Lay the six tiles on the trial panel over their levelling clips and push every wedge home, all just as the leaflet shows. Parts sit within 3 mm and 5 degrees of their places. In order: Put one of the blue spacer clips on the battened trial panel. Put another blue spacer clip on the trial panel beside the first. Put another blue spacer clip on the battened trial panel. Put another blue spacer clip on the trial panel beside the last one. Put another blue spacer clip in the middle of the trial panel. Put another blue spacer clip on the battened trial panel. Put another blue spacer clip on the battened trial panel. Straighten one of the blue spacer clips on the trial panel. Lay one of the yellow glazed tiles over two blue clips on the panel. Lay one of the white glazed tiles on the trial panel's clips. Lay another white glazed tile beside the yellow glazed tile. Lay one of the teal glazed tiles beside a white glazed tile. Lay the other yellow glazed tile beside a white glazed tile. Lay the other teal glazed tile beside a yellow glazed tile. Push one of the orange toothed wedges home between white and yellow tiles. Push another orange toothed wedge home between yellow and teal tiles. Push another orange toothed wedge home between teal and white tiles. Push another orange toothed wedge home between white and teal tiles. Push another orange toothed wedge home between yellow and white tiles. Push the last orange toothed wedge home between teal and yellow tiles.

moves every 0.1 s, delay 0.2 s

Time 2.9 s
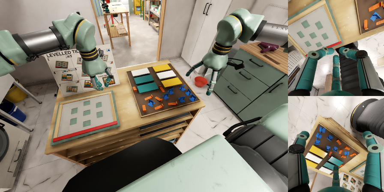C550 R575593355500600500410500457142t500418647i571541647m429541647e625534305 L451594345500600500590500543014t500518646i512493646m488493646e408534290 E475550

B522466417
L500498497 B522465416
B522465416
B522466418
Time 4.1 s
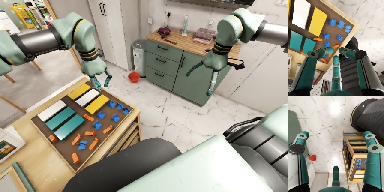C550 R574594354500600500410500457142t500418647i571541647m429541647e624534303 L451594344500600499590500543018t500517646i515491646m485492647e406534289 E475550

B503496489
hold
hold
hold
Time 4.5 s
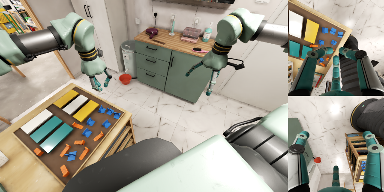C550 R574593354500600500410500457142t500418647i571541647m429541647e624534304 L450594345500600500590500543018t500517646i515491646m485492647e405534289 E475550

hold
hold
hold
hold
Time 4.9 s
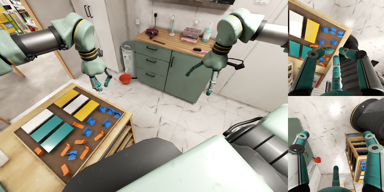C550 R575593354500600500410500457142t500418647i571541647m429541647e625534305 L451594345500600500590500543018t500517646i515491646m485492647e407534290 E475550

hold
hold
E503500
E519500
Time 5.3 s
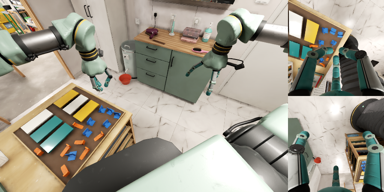C550 R574594354500600499410500457142t500418647i571541647m429541647e624534304 L451594345500600500590500543018t500517646i515491646m485492647e406534290 E475550

E546500
E580500
E612500
E637500
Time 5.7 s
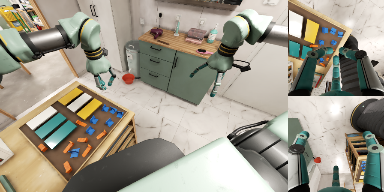C550 R582593350500600500407500463142t500418647i571541647m429541647e629534297 L458594348500600500593500537018t500517646i515491646m485492647e411534296 E479550

E653500
E657500
E651500
R499499498 E633500
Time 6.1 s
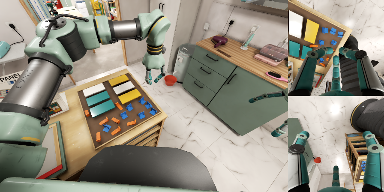C550 R630593295500600500401500514142t500418647i571541647m429541647e645534225 L521594354500600500599500487018t500517646i515491646m485492647e454534332 E508550

E607500
E572500
hold
hold
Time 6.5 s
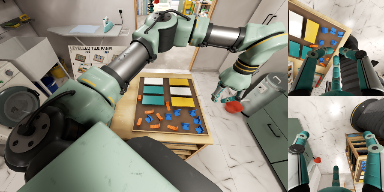C550 R644594220500600500422500562142t500418647i571541647m429541647e622534153 L581594327500600500578500438018t500517646i515491646m485492647e512534342 E539550

hold
hold
hold
hold
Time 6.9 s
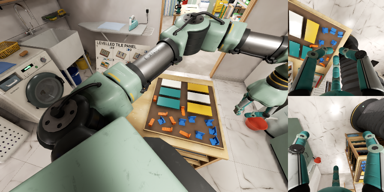C550 R639594194500600500435500576142t500418647i571541647m429541647e605534132 L598594310500600500565500424018t500517646i515491646m485492647e532534338 E549550

hold
L493500501500497500500
L487503504500494500500
L475509508500488500500
L463516513500482500500
L449526518500474500500
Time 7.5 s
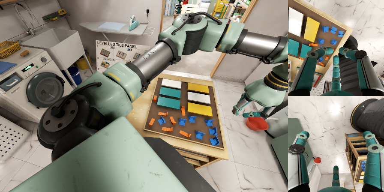C550 R639594194500600500435500576142t500418647i571541647m429541647e604534132 L595595311500600500569500427018t500517646i515491646m485492647e531535340 E550550

L440535521500469500500
L434545523500466500500
L432551523500465500500
L431555523500465500500
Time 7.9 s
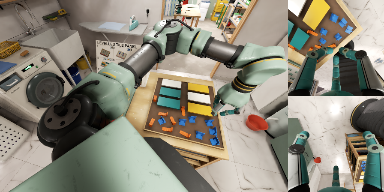C550 R639594194500600500435500576142t500418647i571541647m429541647e605534132 L577605317500600500588500453018t500517646i515491646m485492647e519542351 E550550

L431555523500464500500
L432552523500465500500e434543516
L434548522500466500500e433539510
L442540519500470500500
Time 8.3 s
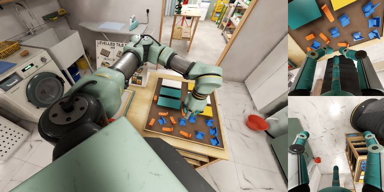C550 R640594193500600500435500576142t500418647i571541647m429541647e605534132 L553626326500600500600500497019t500517646i515491646m485492647e496557362 E550550

L452532516500475500500
L466521512500482500500
L478513508500488500500
L489506504
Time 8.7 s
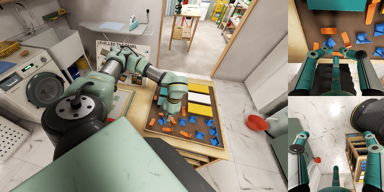C550 R640594193500600500435500576142t500418647i571541647m429541647e605534132 L533640332501600500595499533019t500517646i515491646m485492647e473569365 E550550

L495502501
hold
hold
hold
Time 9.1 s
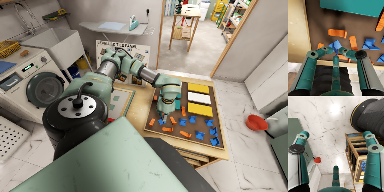C550 R640594193500600500435500576142t500418647i571541647m429541647e605534132 L529643334500600500592500540019t500517646i515491646m485492647e467571365 E550550

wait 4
L500499500
hold
hold
hold
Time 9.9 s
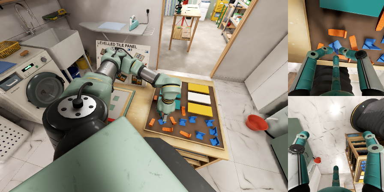C550 R640594193500600500435500576142t500418647i571541647m429541647e605534132 L529643334500600500592500539019t500517646i515491646m485492647e467571365 E550550

L496501496
L493504493500499500500
L493508493
L496511497t500496500i497502500m504502500
L498513499t500495500i496503500m505503500
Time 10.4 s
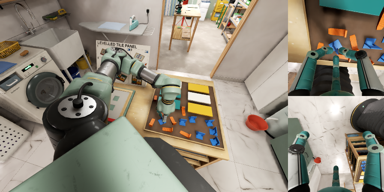C550 R640594193500600500435500576142t500418647i571541647m429541647e605534132 L528644333500600500592500540019t500517646i515491646m485492647e467572365 E550550

L499512500t500495500
L498508500t500495500i496503500m505503500
L499503500t500495500i496502500m505503500
Lt500495500i495502500m505503500
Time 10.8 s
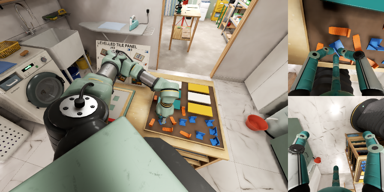C550 R640594193500600500435500576142t500418647i571541647m429541647e605534132 L528648332500600500592500540010t500513647i512493647m489494647e467574364 E550550

Lt500501500i495503500m501501499
Li495503500
L498499500t500495498i497503498m505504497
L497495501t500491497i493505495m510506495
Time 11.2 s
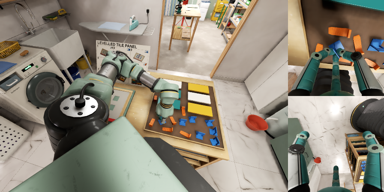C550 R640594193500600500435500576142t500418647i571541647m429541647e605534132 L528649332500600500592500540004t500511648i508495647m492495648e467575364 E550550

L495488501500499500500t500488495i490506492m514508493
L486477504500496499500i489507492
L475468507501492499500
L458465511501487498500i490507493m511508492
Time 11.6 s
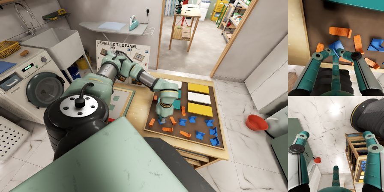C550 R640594193500600500435500576142t500418647i571541647m429541647e605534132 L527648332500600500591500540001t500510647i506495647m494496647e466574364 E550550

L445467515501483498500
L434477518501479498500
L429486519501478497500
L427494519501477497500
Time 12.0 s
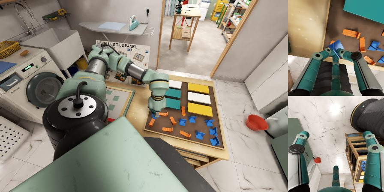C550 R640594193500600500435500576142t500418647i571541647m429541647e605534132 L514636336502600501585497553000t500510647i506496647m495496647e449566363 E550550

L427498520501477497500
L428499520501476497500
L428499520501477496500e434464445
L428499520501477496500e441466441
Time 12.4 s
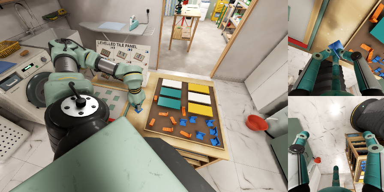C550 R640593193500600500435500576142t500418647i571541647m429541647e606534132 L489633343505600504566494575000t500510647i506496646m495496646e419556351 E550550

L429500519501478496500e451472441
L436504517501480497500
L447509514500483497500
L463518510500488498500m510509493
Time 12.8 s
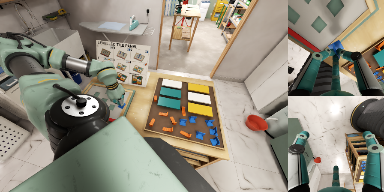C550 R640593194500600500435500576142t500418647i571541647m429541647e606534132 L463633351509599507541490591000t500510647i506496646m495496646e397543330 E550550

L477524507500492498500
L489523503
L495517501m511507493
L498509499
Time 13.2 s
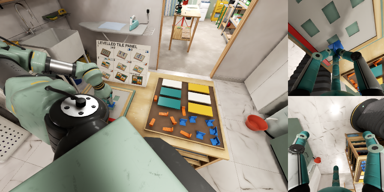C550 R640593194500600500435500576142t500418647i571541647m429541647e606533133 L448639355511599509524489596000t500510647i506496646m494496646e391541322 E550550

hold
hold
hold
hold
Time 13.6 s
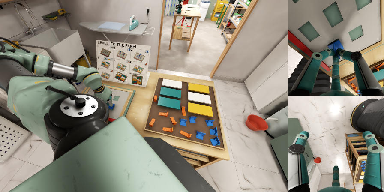C550 R640593194500600500435500576142t500418647i571541647m429541647e606534132 L447644355511599509523489597000t500510647i506496646m495496646e392542323 E550550

hold
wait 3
L499502500499501497500
L498504502499501495500
L498505502499501495500
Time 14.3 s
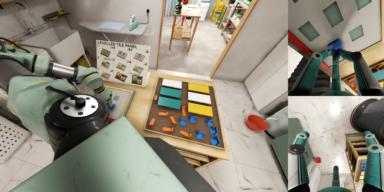C550 R640593194500600500435500576142t500418647i571541647m429541647e606534132 L447644355511599509523489597000t500510647i506496646m495496646e392542323 E550550

L498503501
L497501498
L495500496
L497499497499500503500
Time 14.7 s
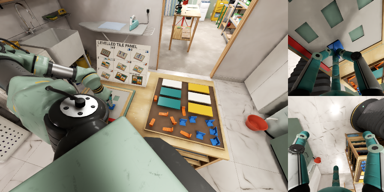C550 R640593194500600500435500576142t500418647i571541647m429541647e606534132 L446645356516598508524489597000t500510647i506496646m495496646e391542322 E550550

L500500499497500506500
L503501501496500508500
L503502502495500508500t500492496i492505495m509506495
L503501502t500497499i497502499m503502499
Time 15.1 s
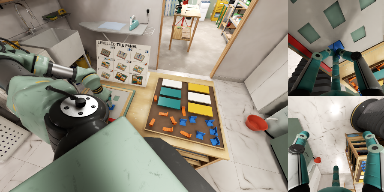C550 R640593194500600500435500576142t500418647i571541647m429541647e606534132 L446646356513599506524491597000t500510647i506496646m495496646e392542323 E550550

L502500500t500501500i501500500m499500500
L500500499500500501500t500502500i502499500m498499500
Lt500504499i503499499m497499499
Lt500504499i504498499m496498499
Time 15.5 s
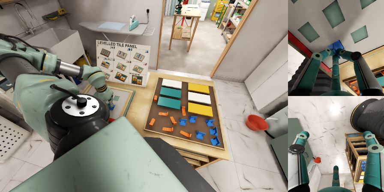C550 R640593193500600500435500576142t500418647i571541647m429541647e606534132 L447646356506600502524497597002t500510647i507495647m494495647e395543328 E550550

L500499500t500507500i507497500m493497500
Lt500504500
hold
Lm497499500
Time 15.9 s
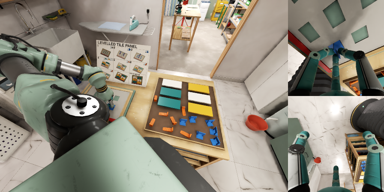C550 R640593194500600500435500576142t500418647i571541647m429541647e606534132 L447647356506600502524497597009t500514647i510494646m491494646e395544329 E550550

L499496499
L499492499
L502487499
L507482498
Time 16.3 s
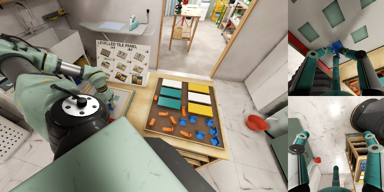C550 R640593194500600500435500576142t500418647i571541647m429541647e606534132 L447647356505600502524497597018t500518647i515491647m486491647e395544329 E550550

L517481495
L530485492
L545491489
L557496486499499501500
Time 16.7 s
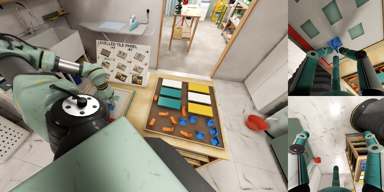C550 R640593194500600500435500576142t500418647i571541647m429541647e606534132 L449641356505600502524497597019t500518647i515491647m485491647e395542327 E550550

L565499484
L570500483
L571499483500499501500
L571498483
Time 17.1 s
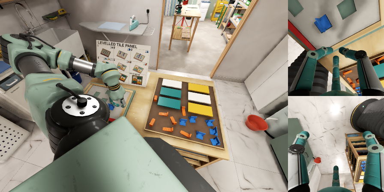C550 R640593194500600500435500576142t500418647i571541647m429541647e606533132 L468639351505600501524498597019t500518647i515491647m485491647e404548339 E550550

L570498482e572527540
L570499482500500501500e579523535
L570499483e581519529
L571499483500499501500e583517522
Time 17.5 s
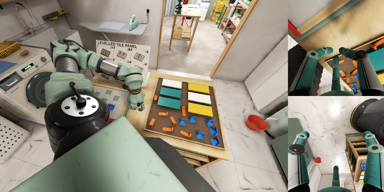C550 R640593193500600500435500576142t500418647i571541647m429541647e606534132 L494639345503600501523498597019t500518647i515491647m485491647e426560355 E550550

L571499482
L570498482499499501500
L570498482
L569499483
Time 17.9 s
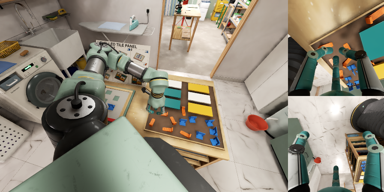C550 R640594193500600500435500576142t500418647i571541647m429541647e605534132 L517639340502600501522499598019t500518647i515491647m485491647e456566365 E550550

L564500484500500500500
L555501487
L542503490500500500500
L528506493
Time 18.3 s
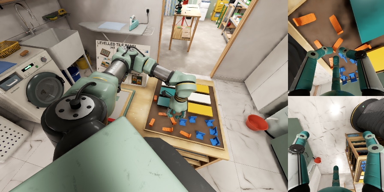C550 R640593193500600500435500576142t500418647i571541647m429541647e605534132 L546639333500600500521500598019t500518647i515491647m485491647e483570364 E550550

L515506496
hold
hold
hold
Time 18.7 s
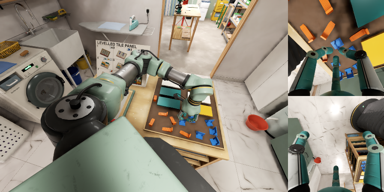C550 R639594193500600500435500576142t500418647i571541647m429541647e605534132 L559641330500600500522500598019t500518647i515491647m485491647e496572360 E550550

hold
hold
hold
hold
L498508501500499500500
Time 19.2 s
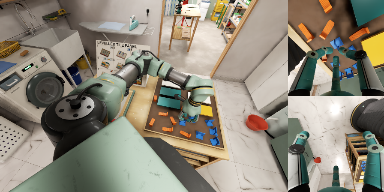C550 R640593193500600500435500576142t500418647i571541647m429541647e605534132 L559641330500600500521500598019t500518647i515491647m485491647e496572360 E550550

L498516501t500496500i496502500m503502500
L498519501t500495500i496503500m504502500
L498515500t500495500i496503500m504502500
L498508500t500495500i495503500m504503500
